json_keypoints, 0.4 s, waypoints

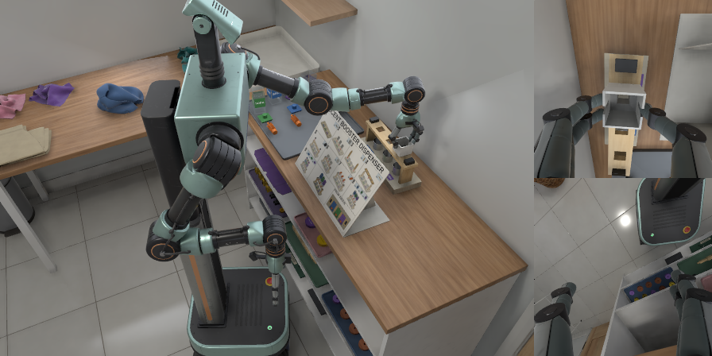R 206 -280 40, 0 -11 -99, 9 99 -11, 126, tips 0 -75 146, 12 74 147, -12 74 147. L 681 217 183, 2 1 -100, -94 -34 -2, 46, tips 0 32 145, 12 -31 147, -12 -31 147. Base. Camera 254 -1079 1315, -5 71 -71, 100 1 -6
{"right": {"points": [205.5, -266.9, 159.1, 199.6, -352.6, 47.9, 212.3, -207.9, 31.8], "thumb": [0.0, -74.9, 145.6], "index": [11.5, 73.7, 146.7], "middle": [-11.5, 73.7, 146.7]}, "left": {"points": [678.0, 215.4, 303.4, 649.6, 205.5, 182.6, 711.4, 227.7, 184.2], "thumb": [0.0, 31.6, 145.1], "index": [11.5, -31.1, 146.9], "middle": [-11.5, -31.3, 146.6]}, "base": [0.0, 0.0, 0.000]}

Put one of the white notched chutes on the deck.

{"right": {"index": [11.5, 73.6, 146.8], "middle": [-11.5, 73.6, 146.8]}, "left": {"points": [678.2, 215.9, 293.4, 656.9, 208.5, 172.8, 704.9, 225.8, 174.0], "thumb": [0.0, 13.2, 140.3], "index": [11.5, -16.4, 143.9], "middle": [-11.5, -16.6, 143.6]}, "base": [0.2, 0.0, 0.000]}
